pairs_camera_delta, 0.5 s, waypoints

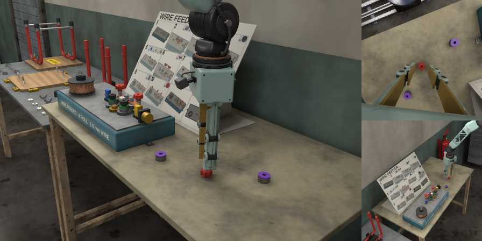R 69 91 898, -1 92 39, -17 -38 91, 48. Base. Camera 1308, 1 -92 -38

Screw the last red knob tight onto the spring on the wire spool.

position x=+0 y=+30 z=+13
